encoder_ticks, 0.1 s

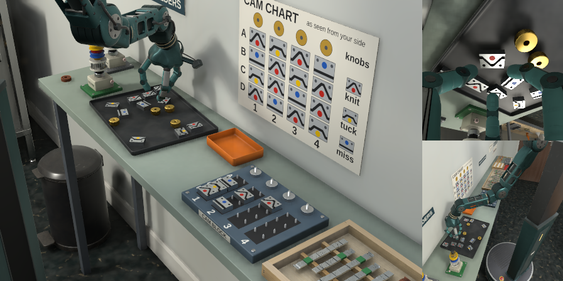R joints -72 25 59 -4 -49 -150, 201 476 46, -25 6 -97, -65 -75 13, 47, tips 0 -32 153, 27 16 152, -27 16 152. Torso joints 824. Base. Camera 462 -976 729, -7 86 -50, 100 7 -1
1229,2330,2715,2002,1493,345,47,0,-32,153,27,16,152,-27,16,152,824,0,0,2048

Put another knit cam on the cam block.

1229,2336,2686,1999,1516,348,47,0,-31,152,27,16,152,-27,16,152,824,0,0,2048
